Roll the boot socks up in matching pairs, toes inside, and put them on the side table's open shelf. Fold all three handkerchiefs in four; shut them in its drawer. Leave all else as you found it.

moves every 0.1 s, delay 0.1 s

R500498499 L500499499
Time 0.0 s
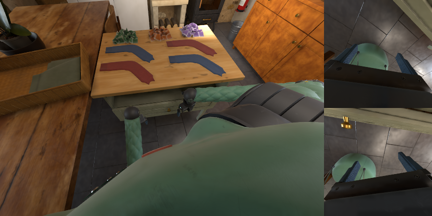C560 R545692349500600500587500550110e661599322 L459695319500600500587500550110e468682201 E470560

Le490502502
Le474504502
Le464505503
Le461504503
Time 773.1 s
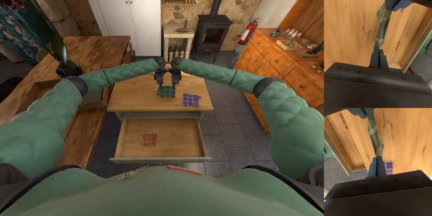C556 R525666411497600501501499600002e630596337 L499666412504600500499500400003e389601346 E500555

R500499473e506501495 L500498472502501500500
R499498465502500500500 L500499464502501500500
R499498462502500500500 L500499461502500500500
R500502459502500500500 L499501460502500500500e490505493
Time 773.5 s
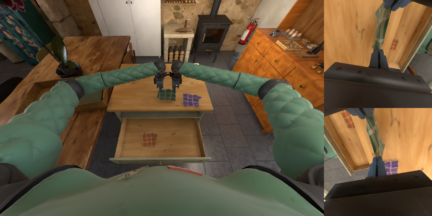C556 R526666402497600503502497600002e635596334 L499666402504600502499502400003e385602343 E500555

R501504460 L500503460502500500500
R500507462501499500500 L500506462502500500500
R501509461502499500500 L501509460502500500500
R501511462502500500500 L502511462
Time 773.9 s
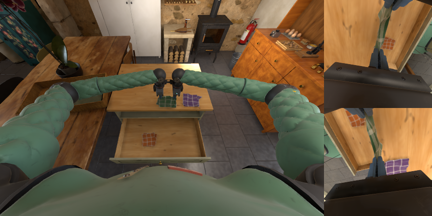C556 R526668383497600506501494600002e642600326 L499668383504600506499506400003e378606338 E500555

R502512462502501500500e508507489 L502513462502500501500
R502516465502500500500 L501516465
R502519470502500500500 L501519470502500500500
R501524475502500499500 L501525475502500499500
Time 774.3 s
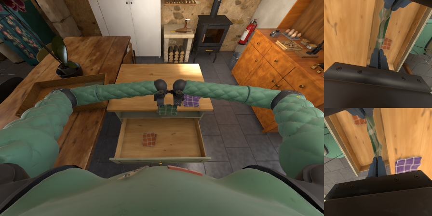C556 R526674370496600509501491600002e646602322 L500674370503600509499509400003e376610335 E500555

R500528481502500500500 L501528481502501500500
R500533487502500500500 L500533487502501500500
R500536492503500500500 L500535493503500500500e504514493
R499538496503500500500 L499539495503500500500e505514493
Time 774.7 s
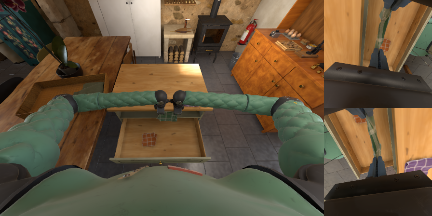C556 R527688362497599512501488599002e646611317 L500688362503599512498512401003e376618330 E500555

R500539498503500500500 L499539498503500500500
R500539499503500500500 L499539500503500500500
R499538501504500500500 L499538502504500500500
R499537503504500500500e489515498 L499538503504500500500
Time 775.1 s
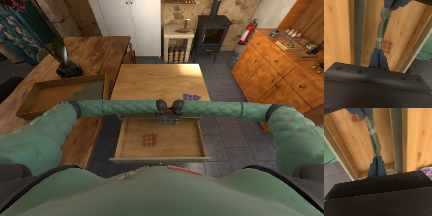C556 R527704361497599516501484599002e644617314 L501704362503599516498516401003e378624327 E500555

R500538505504500500500e489515499 L499538505504500499500
R501537507504500500500e488516498 L499537506504500499500
R500538508505500500500e486517498 L499538507504500500500
R499538508505500500500 L499538508504500500500
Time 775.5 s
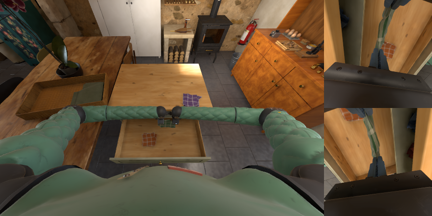C556 R527723364497598522501478598002e639625312 L501723364504598522499522402003e382632323 E500555

R500538508504500500500 L499538509504500500500
R500538508504500500500 L500538508504500500500e516514497
R500538508504500500500 L500538508504500500500e517514497
R500537508503500500500 L499537509503500500500e518514496
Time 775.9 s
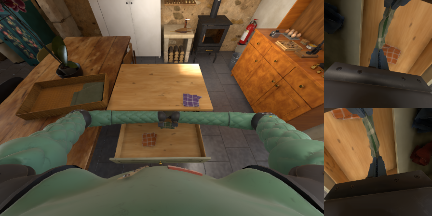C556 R527740368497596527501473596002e633632310 L501740368504596527498527404003e388638321 E500555

R499538508 L499539508502500500500e519515495
R500538509502500500500 L499538508502500500500e520514496
R500536508 L500536508e521514497
R500532507 L499533507e521513497
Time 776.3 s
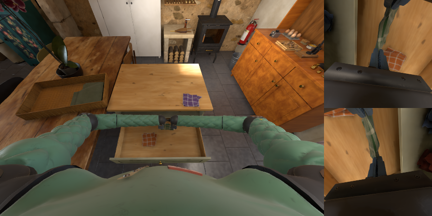C556 R527756372497596529501471596002e627638310 L501755372503596529498529404003e394643319 E500555

R499528506 L500528506501500500500e519511497
R500519503501500499500 L499518504e515507498
R500511501 L500511501e511505499
R501504501 L500504500e507502500
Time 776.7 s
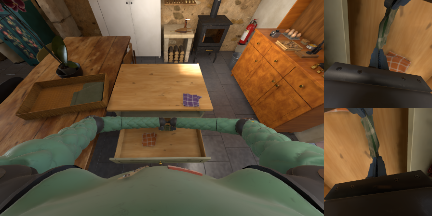C556 R527769374497595530501470595002e620643309 L501769375503595530498530405003e401648317 E500555

R500500500 L499501499
hold
hold
hold
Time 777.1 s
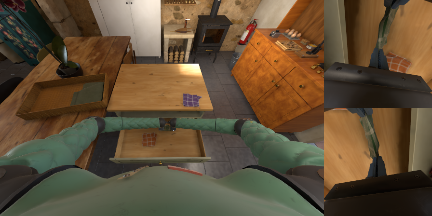C556 R527770375497595530501470595002e620643310 L501770375503595530498530405003e401648317 E500555

R499501499 L500501499
R499504498 L500504499501500499500
R499508496501500500500 L500508496
R499512493501500501500 L500511494
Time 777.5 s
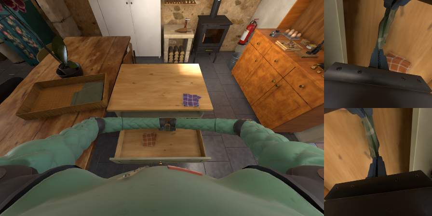C556 R527771374497595531501470595002e618645309 L501771375504595531499531405003e402649316 E500555

R499515489501500501500 L500515490501500500500
R499517486502500500500 L500517487
R499516485 L501517484501500500500
R500516483502500500500 L500516484502500500500
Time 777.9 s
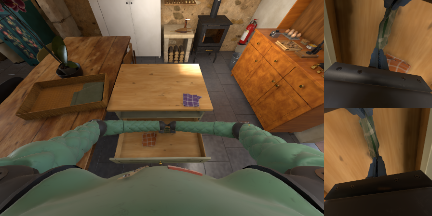C556 R527778370497595532501468595002e616649305 L501778370504595532499532405003e404653312 E500555

R500515483502500500500 L499516482502500500500
R500516482502500500500 L499515482503500500500e507509490
R499515482503500500500 L500514482503500500500e507509491
R499514482503500500500 L500515482502500500500
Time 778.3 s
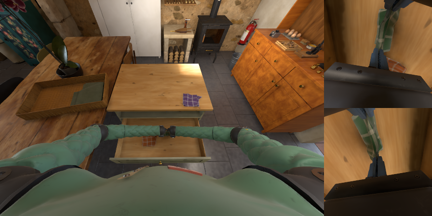C556 R527786363497594535501465594002e615654299 L501786363504594535499535406003e406657308 E500555

R499514482503500500500e493509491 L499515482503500500500
R500514482503500500500 L499514482503500500500
R500515481 L500514481502500500500
R499514481502500500500 L500513482502500500500
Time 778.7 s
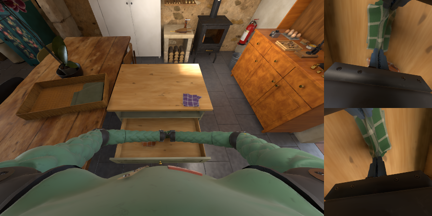C556 R527793355497592538501462592002e613658294 L501793356504592538499538408003e407662302 E500555

R499514481502500500500 L500514480502500500500
R500514480503500500500 L500514481502500499500
R501513481 L500514481502500499500
R500513481502500500500 L499513481502500500500
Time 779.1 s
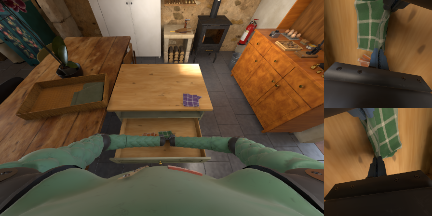C555 R527799347496591541501459591002e612662288 L501799348505591540499541409003e409666296 E500555

R499511483 L500512482e508507491
R499509485 L499509486501500500500e507505494
R500506489 L499506490e505504495
R500504493 L500504492e504503497
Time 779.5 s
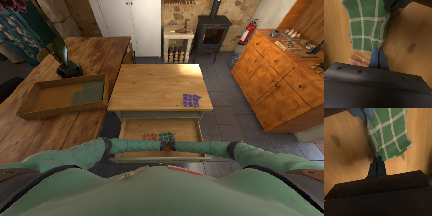C555 R527805341496591542501458591002e610665284 L500805341505591542499542409003e410668292 E500555

R499501497
hold
hold
R500498500
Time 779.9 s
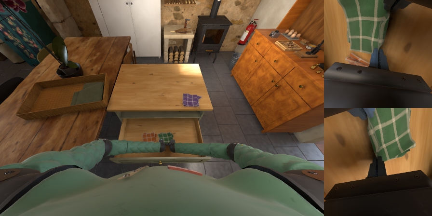C555 R527805340496591542501458591002e610665283 L501805340505591542499542409003e411668292 E500555

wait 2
R500498501500500500511 L499498501501500500509
R500498502500500500524 L499497502501500500522
R500497503 L500497502
L500498503
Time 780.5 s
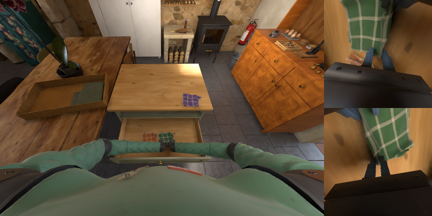C555 R527805341496591542501458591026e610665284 L501805341505590543499543410025e410668292 E500555

R500498501
L500498500
R499496499 L500495498
R499493497 L499493497
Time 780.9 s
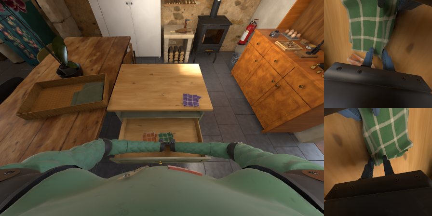C555 R527804341496591542501458591026e610665284 L501804341505590543499543410025e410668292 E500555

R500489495 L499490495
R501487494 L499487494
R501486493e508495502 L498486493
R501485493e509494503 L499485493
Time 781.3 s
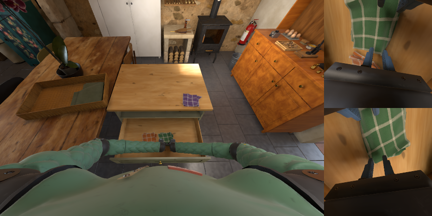C555 R527800339497591542501458591026e615663283 L500799339505590543499543410025e406667292 E500555

R500483492e510495501 L499483492
R501482491e511495500 L499482492
R500488494 L499488494
R499495498
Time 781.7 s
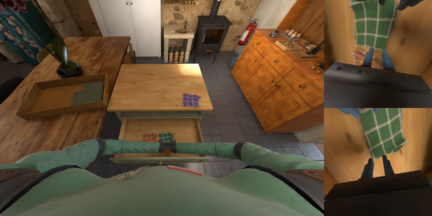C555 R527794336497591542501458591026e619661283 L500793336505590543499543410025e401666292 E500555

hold
hold
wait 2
R500498500500502500500 L498498500499498500500
R500497502500504500503 L496497501499496499504
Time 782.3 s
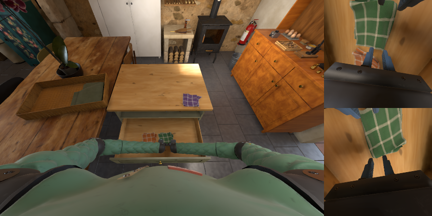C555 R527793336497591542501458591026e619661283 L500793336504590543499543410025e401666292 E500555

R499497504499507501500 L493496503498494499500
R499496505498510502507 L490496505498492498508
R499494507497513503500 L488495507497489498500
R499493508497515503504 L486494508497487498504e494497501
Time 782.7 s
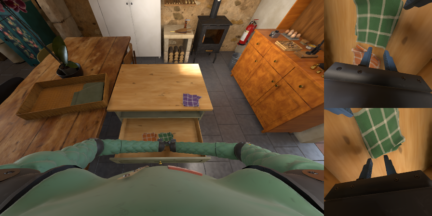C555 R527793337499591541511460591033e618662282 L497792338502591541508540409033e399665291 E500555

R499493508497516503500 L485493509497487497500
R499494508497516503504 L484494509496487497504
R499494509497516503500 L484494507496486497500
R499494508497517503504e493503502 L486493508497486497504
